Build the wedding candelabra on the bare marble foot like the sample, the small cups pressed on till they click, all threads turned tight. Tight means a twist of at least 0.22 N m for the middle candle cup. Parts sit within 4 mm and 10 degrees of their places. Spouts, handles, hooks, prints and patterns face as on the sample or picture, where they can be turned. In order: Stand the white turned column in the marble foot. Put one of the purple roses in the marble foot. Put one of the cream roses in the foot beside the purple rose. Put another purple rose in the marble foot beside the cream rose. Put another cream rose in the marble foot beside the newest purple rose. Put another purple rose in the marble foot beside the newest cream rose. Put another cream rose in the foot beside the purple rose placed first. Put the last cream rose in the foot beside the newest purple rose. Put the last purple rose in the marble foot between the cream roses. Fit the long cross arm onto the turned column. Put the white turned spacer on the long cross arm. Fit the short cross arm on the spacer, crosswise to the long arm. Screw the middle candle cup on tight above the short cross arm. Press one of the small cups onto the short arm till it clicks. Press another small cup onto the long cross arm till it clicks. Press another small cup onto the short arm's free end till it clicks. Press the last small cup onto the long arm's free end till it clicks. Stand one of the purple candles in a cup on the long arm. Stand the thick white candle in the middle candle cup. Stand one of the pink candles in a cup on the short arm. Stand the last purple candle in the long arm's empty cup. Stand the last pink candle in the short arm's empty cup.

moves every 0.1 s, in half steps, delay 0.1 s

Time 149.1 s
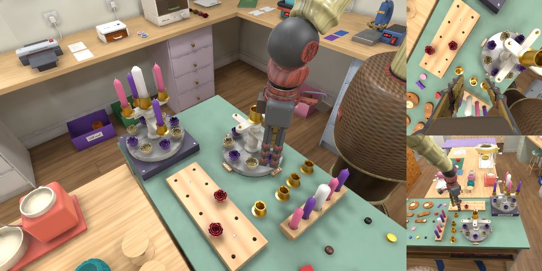C544 R533614353500600501527499596054e602473389

R488560454499464501500
R486564458499464501500
R488566462499464501500
R492566474499468501500
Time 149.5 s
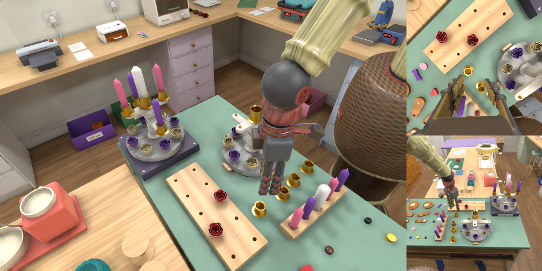C544 R530628343500600501500499600054e594484381

R495558485499472501500
R497540495497480500500
R500522500497488500500
R501506501
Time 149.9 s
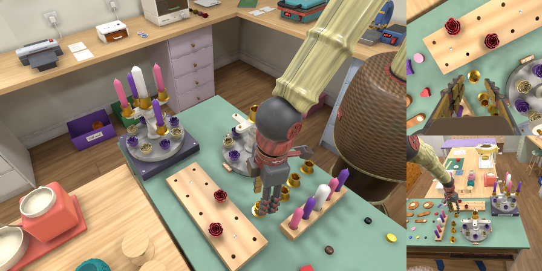C544 R528641338501600501479500598054e588493376

hold
hold
hold
hold
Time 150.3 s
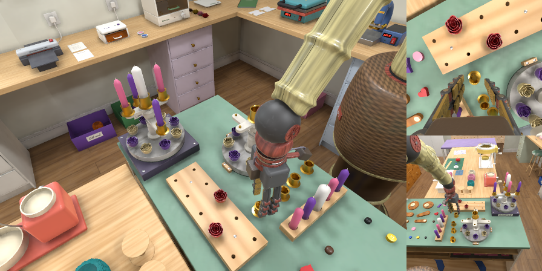C544 R528642338501600500477500597054e588494376

R499516501500500500464
R499536501
R501542501
R500534500
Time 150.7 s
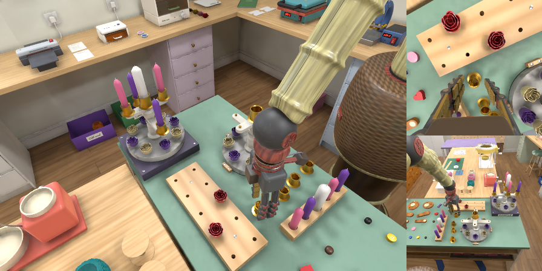C544 R528648338501600500477500597054e586497375

R501520501
R504510504
R503500503
hold
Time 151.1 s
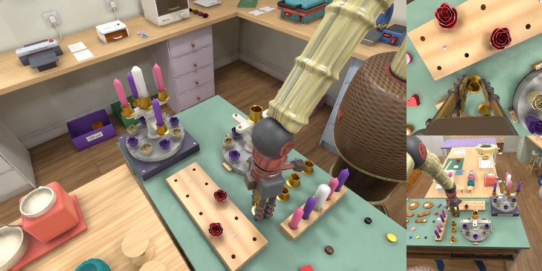C544 R528652338501600500477500597029e584501373

hold
R501474501
R503448503
R505422515500494503500
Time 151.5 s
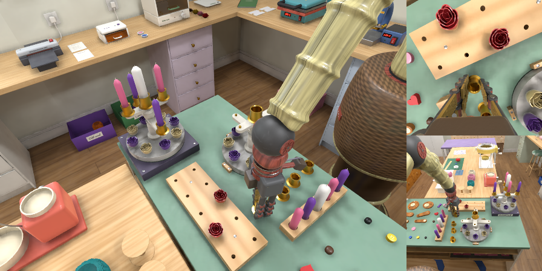C544 R527649338501600500477500597028e584500374

R510410533500486500500
R511404550500482500500
R509408562501482499500
R504414571501482499500
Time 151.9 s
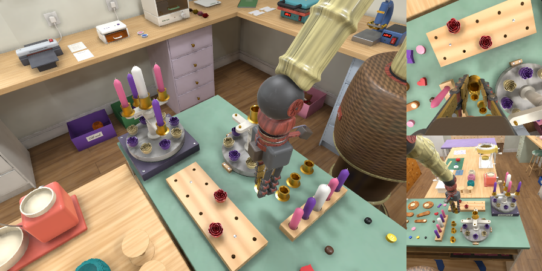C544 R529631346499600499467501594028e592486381

R497418578501482499500
R490424585501482499500
R485432589503482500500
R475444591503482500500
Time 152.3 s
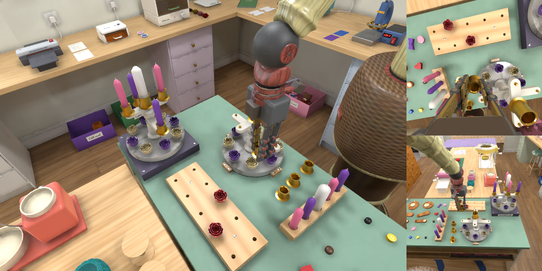C544 R528614363500600499455501589028e599474393

R468456590503484500500
R463474577500486500500
R465490563501488501500
R477504541503492500500
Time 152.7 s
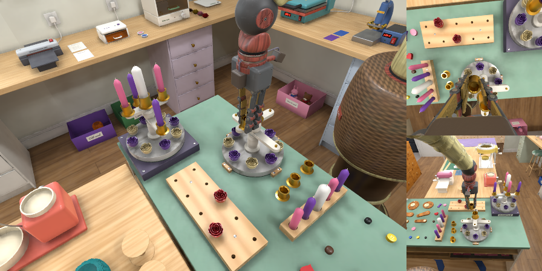C544 R520607380500600499445501583028e599470402

R488508519501494501500
R497506506
hold
hold
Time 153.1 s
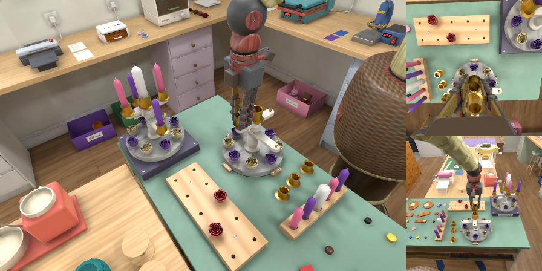C544 R518609384500600500442500581028e597472404

hold
hold
hold
R501496501
R502498504
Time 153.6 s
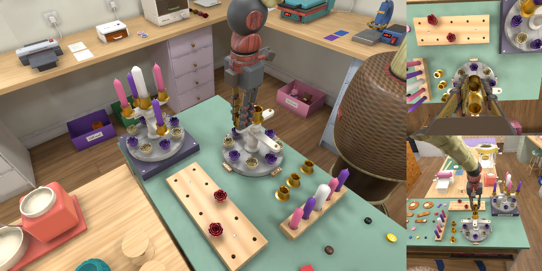C544 R518609384500600500442500581028e597472404

R502502504
R503506503
R503506500
R503506500
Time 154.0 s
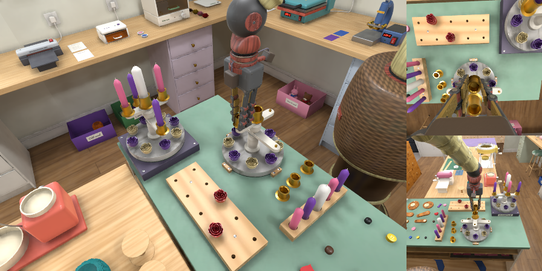C544 R517610385500600500442500581028e596473404

R501504501
R503504503
R503504503
R503508503
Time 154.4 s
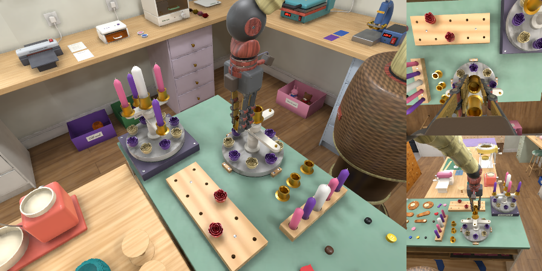C544 R517612384500600500442500581028e595474404

R503512503
R503516503
R503520503
R503524503
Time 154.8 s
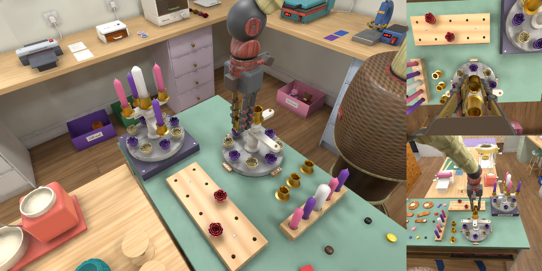C544 R517613384499600500442500581028e594474404

R503526503
R503530503
R503536503
R500498500
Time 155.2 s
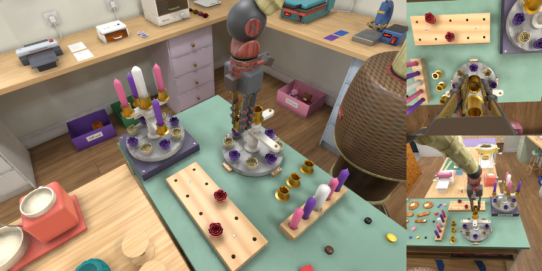C544 R517613384500600499442500581028e594475404

R501498501
hold
hold
hold
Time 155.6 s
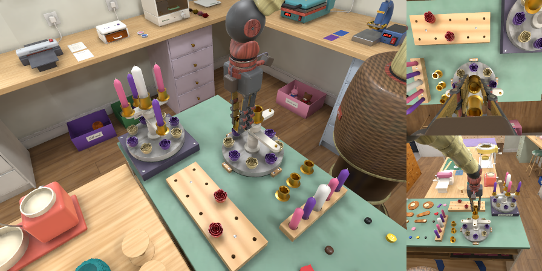C544 R517613384500600500442500581028e594474404

hold
hold
R503494503
R503492503
hold
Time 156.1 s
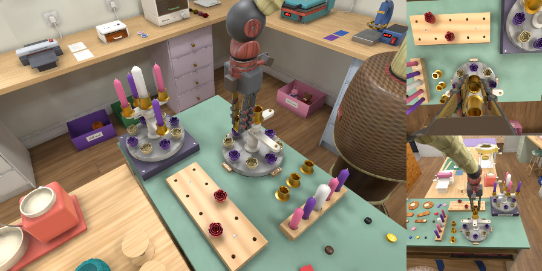C544 R517613384500600500442500581028e595474404

hold
R503494503500500500511
hold
hold
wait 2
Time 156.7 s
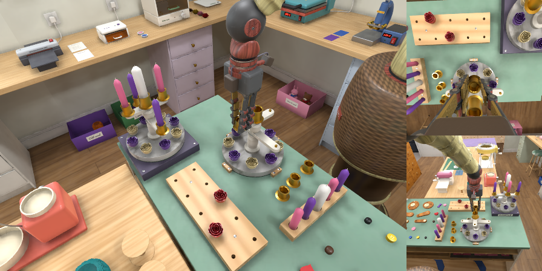C544 R517613384500600500442500581028e595474404

hold
hold
hold
hold
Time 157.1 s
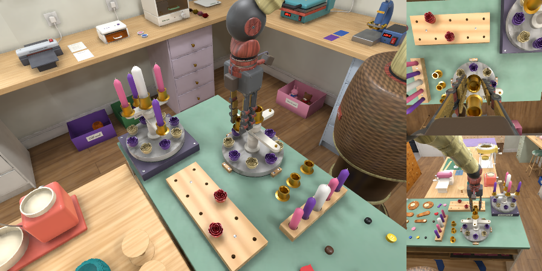C544 R518612385500600500442500581039e595474404

R501486501500500500515
R503472503
R503456503
R507450498
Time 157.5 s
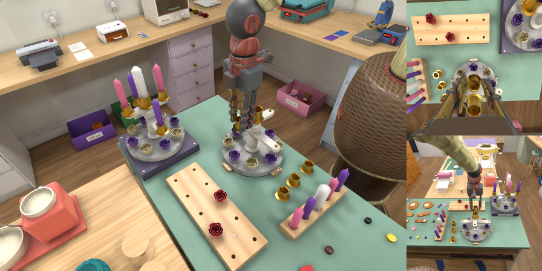C544 R517610385500600500442500581039e596472404

R515452484
R528458466
R551470443
R571484432
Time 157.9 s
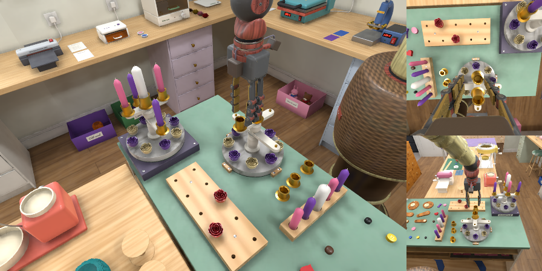C544 R520601381500600500442500581054e602468404

R586508435
R588530444
R586552459
R579566469
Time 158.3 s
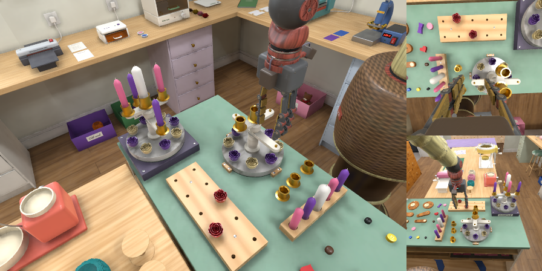C544 R537602367500600501442499581054e611464399

R571580481
R562588488
R549594493
R538596497
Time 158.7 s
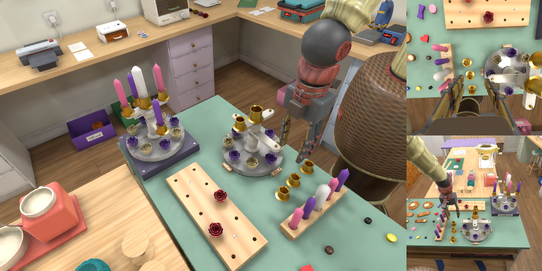C544 R552619361500600501442499581054e611469393

R525584499
R514568502
R509544502
R506526503
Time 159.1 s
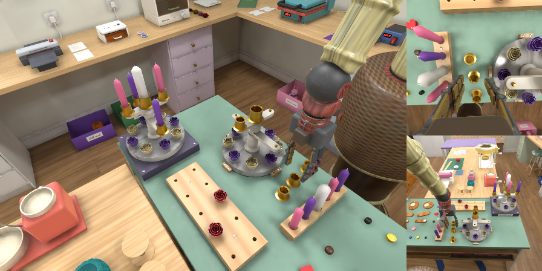C544 R558638361500600500442500581054e603478387

hold
R503500503
hold
hold
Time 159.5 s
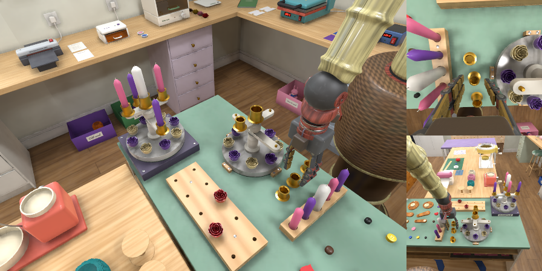C544 R558642361500600500442500581054e601480386

hold
R501516501500502500465
R501534501
R501542501
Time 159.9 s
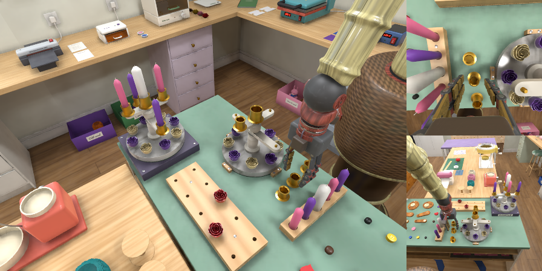C544 R558645361500600500442500582054e601481386

R500534500
R503520503
R504506501
R504500501
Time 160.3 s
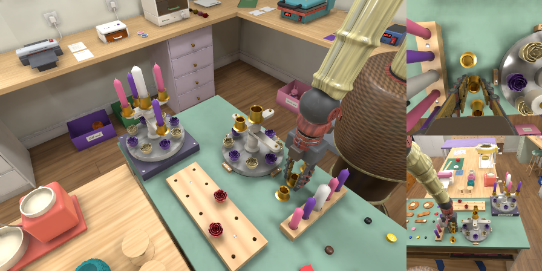C544 R558652361500600500442500582029e596487383

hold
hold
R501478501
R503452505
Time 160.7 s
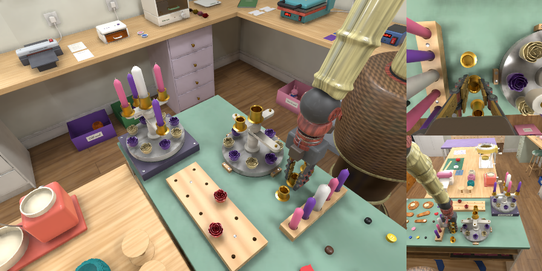C544 R558651361500600500442500582028e596487383

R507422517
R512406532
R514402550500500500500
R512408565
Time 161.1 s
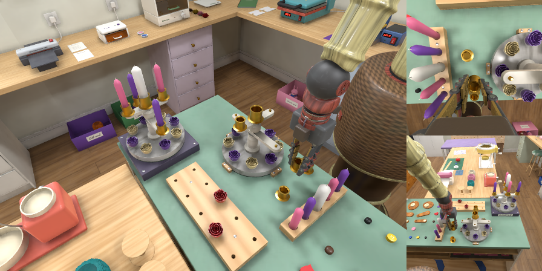C544 R559635366500600500442500582029e604477390

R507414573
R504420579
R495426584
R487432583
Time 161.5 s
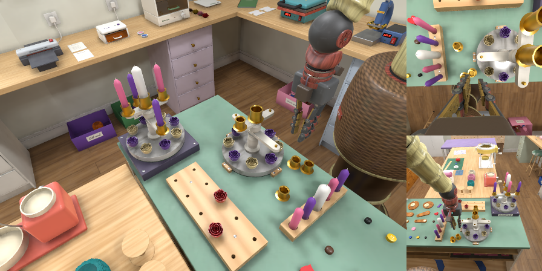C544 R560617381500600499442501582019e617464403

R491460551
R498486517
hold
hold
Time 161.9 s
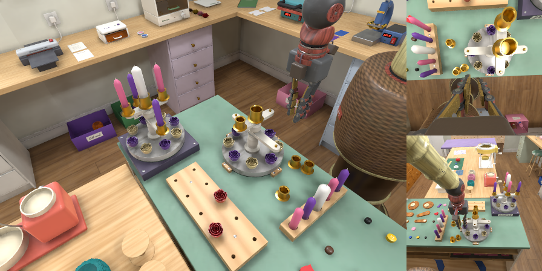C544 R558611390500600499442501582019e622460409

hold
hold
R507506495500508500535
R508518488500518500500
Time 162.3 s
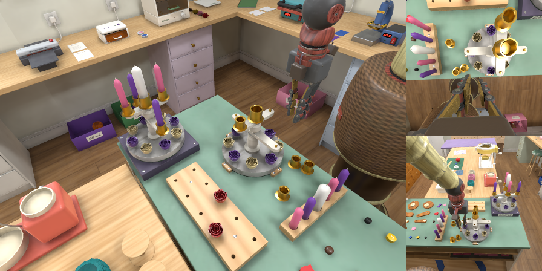C544 R558611390500600500443500582019e622460409

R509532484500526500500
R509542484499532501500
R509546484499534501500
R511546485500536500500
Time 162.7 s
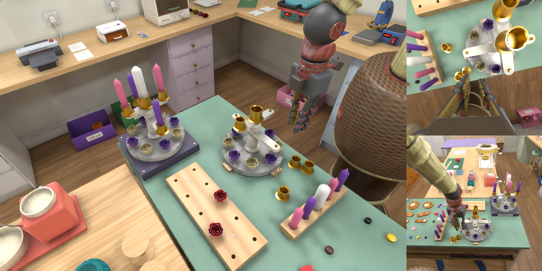C544 R560619386500600500461500592027e618463406

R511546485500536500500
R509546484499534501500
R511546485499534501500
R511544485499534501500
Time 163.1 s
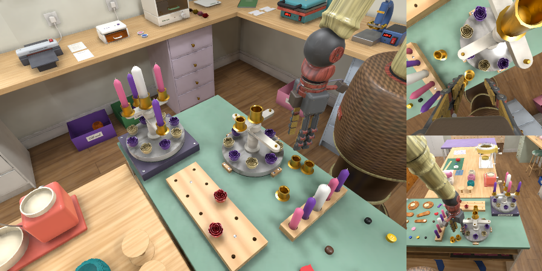C544 R562630382500600500487500599054e611469402

R509544484499534501500
R509542484499532501500
R507532490499524501500
R505520497499516499500
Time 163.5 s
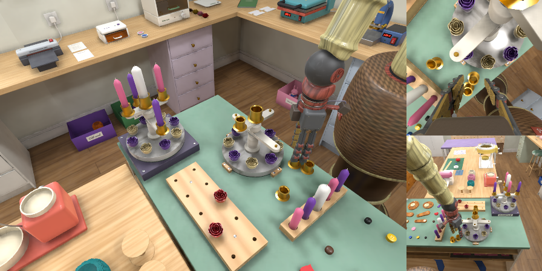C544 R563640379500600500512500599054e605475397

R503506500
R501498501499502501500
hold
hold
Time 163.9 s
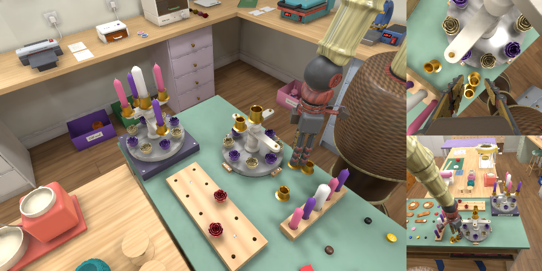C544 R563642379500600500517500599054e603477396

R503496500500500500500
hold
hold
R501516501500500500465
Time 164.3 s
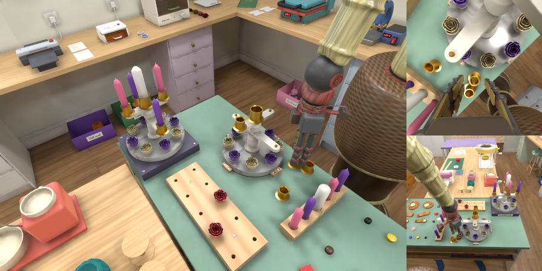C544 R563642379500600500517500599054e603477396

R504536501
R504544501
R503536500
R504522501
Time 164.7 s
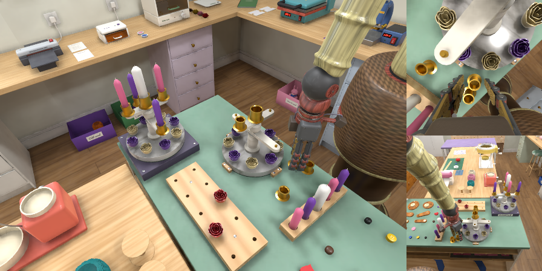C544 R563650378500600500517500599054e599482394

R503508503
hold
hold
hold
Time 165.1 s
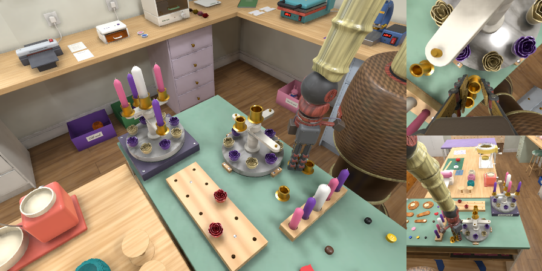C544 R564652379500600500517500599028e597484393

hold
R503490500
R503480500
R501462501
